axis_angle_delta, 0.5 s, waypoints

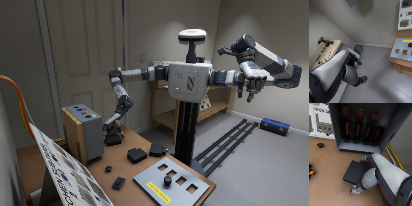R 592 -270 23, 26 33 -91, 78 -63 0, 96, tips 15 -10 124, 23 103 125, 6 103 125, -10 40 66, -21 39 60. L 500 330 339, 0 0 -100, -87 -50 0, 26, tips 15 -19 125, 15 -75 125, 6 -43 74, -10 -40 66, -22 -39 59. Base. Camera 1197 251 497, -86 -39 -32, -43 90 4

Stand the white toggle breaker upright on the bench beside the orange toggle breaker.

right position: 0.0 0.0 -0.3; gripper: 8.6; thumb: 0.0 0.7 0.0; index: 0.0 -0.4 0.0; middle: 0.0 -0.6 0.0; ring: 0.0 0.0 0.0; little: 0.0 0.0 0.0
left position: 0.0 0.0 0.0; gripper: 2.6; thumb: 0.0 0.0 0.0; index: 0.0 0.0 0.0; middle: 0.0 0.0 0.0; ring: 0.0 0.0 0.0; little: 0.0 0.0 0.0
base: 0.0 0.0 0.0
